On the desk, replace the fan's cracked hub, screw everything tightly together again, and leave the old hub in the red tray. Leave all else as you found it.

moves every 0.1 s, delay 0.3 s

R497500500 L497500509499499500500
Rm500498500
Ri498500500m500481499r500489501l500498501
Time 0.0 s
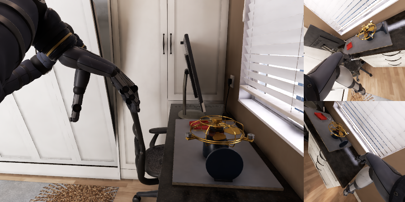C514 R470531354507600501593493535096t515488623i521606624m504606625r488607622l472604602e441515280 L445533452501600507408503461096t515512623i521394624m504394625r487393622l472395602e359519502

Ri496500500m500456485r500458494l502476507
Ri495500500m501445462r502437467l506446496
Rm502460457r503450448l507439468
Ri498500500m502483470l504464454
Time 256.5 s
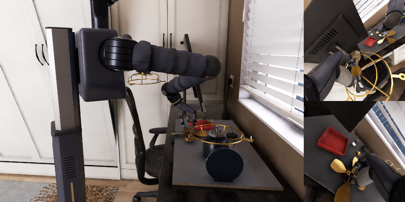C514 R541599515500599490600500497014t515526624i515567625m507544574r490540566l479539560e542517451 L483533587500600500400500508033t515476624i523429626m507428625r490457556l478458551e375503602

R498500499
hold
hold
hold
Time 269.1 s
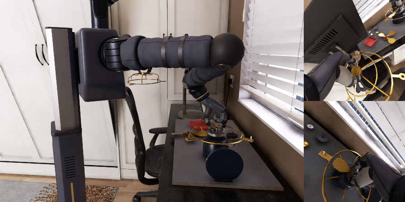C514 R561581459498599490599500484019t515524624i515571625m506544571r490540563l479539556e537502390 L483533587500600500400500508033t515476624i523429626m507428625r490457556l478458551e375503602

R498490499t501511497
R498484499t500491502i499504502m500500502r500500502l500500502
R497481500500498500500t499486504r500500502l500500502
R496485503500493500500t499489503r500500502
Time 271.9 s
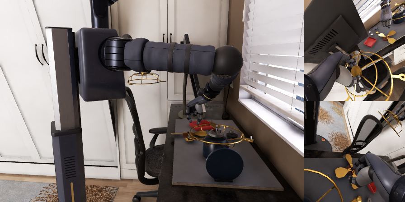C514 R545587496501600501424500565014t515526625i515568625m506543574r490540566l479539559e543511407 L483533587500600500400500508033t515476624i523429626m507428625r490457556l478458551e375502602

R494514509499479499500e497517549
R496510506499484499500e496513542
R497507503500490499500
R498504502500494499500
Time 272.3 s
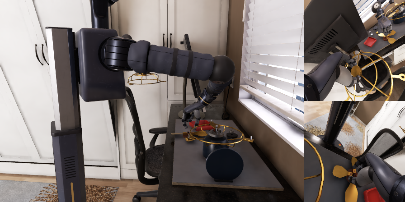C514 R542595503499600500403499524014t515526625i515568625m506543574r490540566l479539559e545517426 L483534587500600500400500508033t515476624i523429626m507428625r490457556l478458551e375503602

hold
hold
hold
Lt503481495
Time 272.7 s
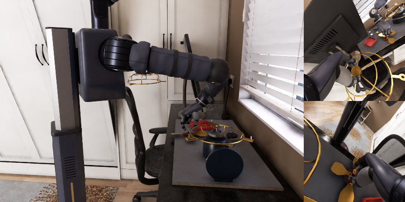C514 R541599505500600500400500506014t515526625i515568625m506543574r490540566l479539559e545519434 L483533587500600500400500508033t515476624i523429626m507428625r490457556l478458551e375503602

hold
R499500499
hold
R499500499
hold
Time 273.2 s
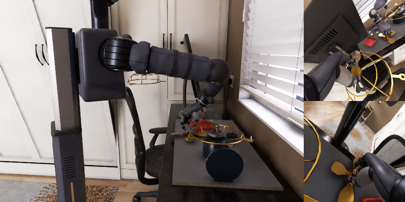C514 R541599505500600500400500506014t515526625i515568625m506543574r490540566l479539559e545519434 L483533587500600500400500508033t515476624i523429626m507428625r490457556l478458551e375503602

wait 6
R498504499
R498508499500499500500
R499513499
R499515499499498499500
R498513499
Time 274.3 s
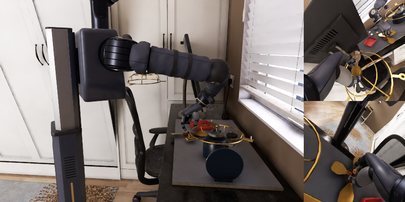C514 R541599506500600500400500506014t515526625i515568625m506543574r490540566l479539559e545519435 L483533587500600500400500508033t515476624i523429626m507428625r490457556l478458551e375503602

R498508499
R498504499500500500500
hold
hold
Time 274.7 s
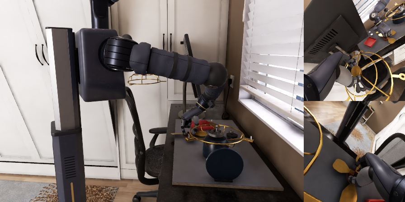C514 R542605506500600500400500504014t515526625i515568625m506543574r490540566l479539559e544523437 L483533587500600500400500508033t515476624i523429626m507428625r490457556l478458551e375503602

hold
Rt500506500i500496500
hold
Rt500506500i500495500
Rt500505500i500495500
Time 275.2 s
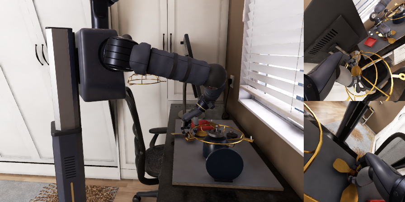C514 R541606506499600500400499504013t515527625i515567625m506543574r490540566l479539559e544524437 L483533587500600500400500508033t515476624i523429626m507428625r490457556l478458551e375503602

Rt500505500i501495500
Rt500505500i501495500
Rt500501499i501495500
Rt500506498i500495498m500500499
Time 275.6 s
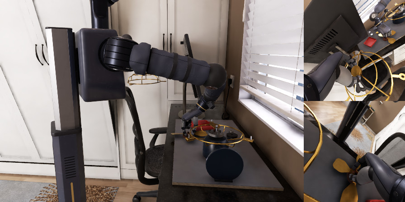C514 R541605506499600500400500504003t515533625i516561626m506543574r490540566l479539559e544524437 L483533587500600500400500508033t515476624i523429626m507428625r490457556l478458551e375503602

Rt501511496i501490496m500500497r500500498l500501498
Rt501517495i502487495r500500497l501500497
Rm500500497l501500497
Rm500500497r500500497l501501498
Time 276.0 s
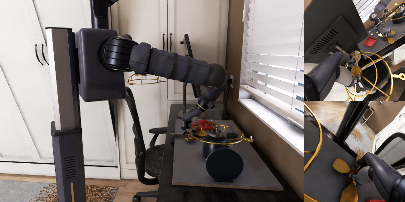C514 R541605506499600500400499504002t515534625i516559625m506543574r490540566l479539559e544524437 L483533587500600500400500508033t515476624i523429626m507428625r490457556l478458551e375503602

Rt502514495m500500497r500500497l500500498
Ri502487495m500500497r500500497l500500498
hold
Rm500500497r500500497l500501498
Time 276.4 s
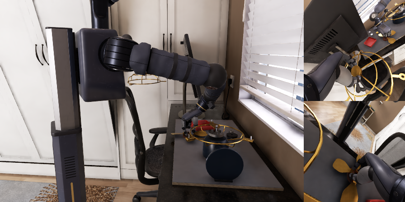C514 R542605506499600500400499504001t515535624i516559625m506544570r490540561l479540555e544524437 L483533587500600500400500508033t515476624i523429626m507428625r490457556l478458551e375503602

R498498498
R498495498m500500497r500501498l500501498
R499491499
R499487499m500501497r499501499l500501499
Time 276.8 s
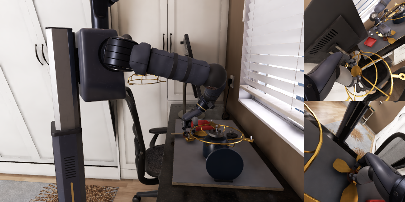C514 R541605506499600500400499504001t515535624i516559625m506544567r491540559l479540553e544524437 L483533587500600500400500508033t515476624i523429626m507428625r490457556l478458551e375503602

R498486498e499497517
R498488498
R499492499r500501499l500501499
hold
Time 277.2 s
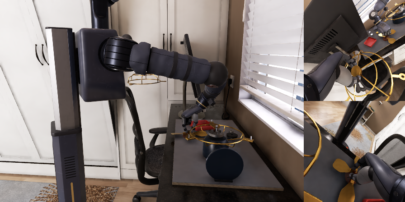C514 R541601506499600500400499504001t515535624i516559625m506544564r490541557l478541552e544522436 L483533587500600500400500508033t515476624i523429626m507428625r490457556l478458551e375503602

hold
hold
R498496497
R496489495
R493480492
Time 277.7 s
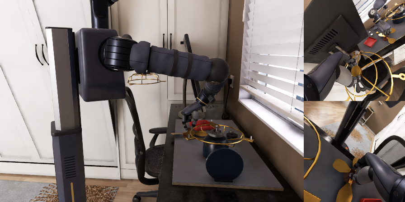C514 R541598506499600500400499504001t515535624i516559625m506545563r490542556l478542551e545519436 L483533587500600500400500508033t515476624i523429626m507428625r490457556l478458551e375503602

R489473488
R487464483500501500500e502486492
R486458479e502480488
R487459475500501499500
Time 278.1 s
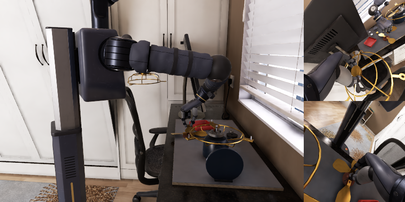C514 R540591504500600500400500504001t515535624i516559625m506545563r490542556l478542551e545516433 L483533587500600500400500508033t515476624i523429626m507428625r490457556l478458551e375503602

R490464471
R498475463499502500500
R506487456499503501500e495497475
R514497452500503501500e493500473
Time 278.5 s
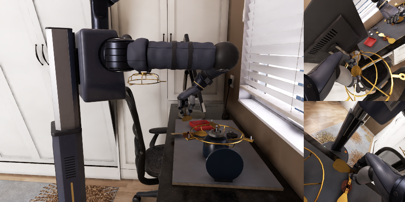C514 R535574494501600501400501505001t515535624i516559625m506545563r490542556l478542551e546506420 L483533587500600500400500508033t515476624i523429626m507428625r490457556l478458551e375503602

R520501451500503500500e493505477
R525504453499503500500e494506484
R529506457499502500500e497505493
R529506462499502500500e501506501
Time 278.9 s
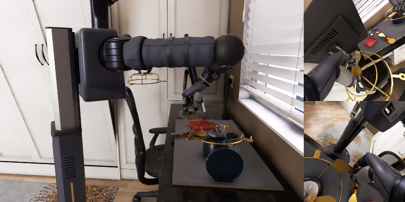C514 R539569475500600501400500509001t515535624i516559625m506545563r490542556l478542551e542502402 L483533587500600500400500508033t515476624i523429626m507428625r490457556l478458551e375503602

R525506468499502500500e503506506
R520505474e506505512
R515504479499501499500
R509502486
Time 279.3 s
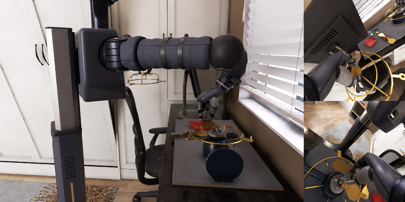C514 R552571458499600500401499513001t515535624i516559625m506545563r490542556l478542551e536503389 L483533587500600500400500508033t515476624i523429626m507428625r490457556l478458551e375503602

R504501492
R501501496
hold
hold
